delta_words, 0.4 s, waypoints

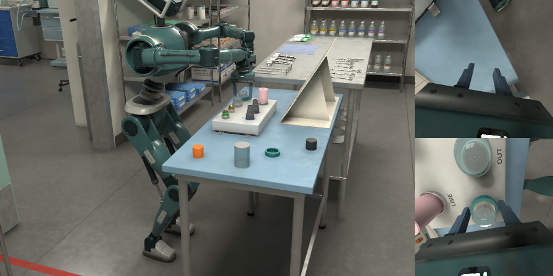R 157 653 2084, 0 100 0, -96 0 27, 64. L 198 613 2327, 0 100 -1, -39 1 92, 43. Base. Camera 728, -1 38 92, 100 3 0

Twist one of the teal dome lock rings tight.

R right 0 ccw 44 L right 0
